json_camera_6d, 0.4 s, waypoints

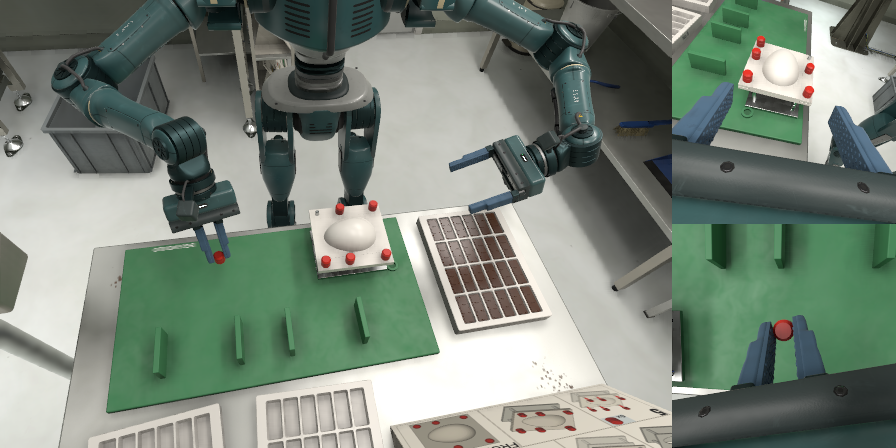R -211 51 699, 12 84 52, -91 30 -28, 18. L 242 -71 732, -93 33 16, -21 -83 52, 90. Base. Camera 759, 6 -55 -83
{"right": {"position": [-0.211, 0.051, 0.699], "rotation": [0.393, 0.447, -0.804, -0.912, 0.299, -0.280], "gripper": 0.018}, "left": {"position": [0.242, -0.071, 0.732], "rotation": [-0.304, -0.448, -0.841, -0.206, -0.831, 0.517], "gripper": 0.090}, "base": [0.000, 0.000, 0.000]}

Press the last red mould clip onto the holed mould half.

{"right": {"position": [-0.100, -0.025, 0.776], "rotation": [0.489, 0.410, -0.770, -0.857, 0.390, -0.336], "gripper": 0.000}, "left": {"position": [0.242, -0.071, 0.732], "rotation": [-0.304, -0.448, -0.841, -0.206, -0.831, 0.517], "gripper": 0.090}, "base": [0.000, 0.000, 0.000]}
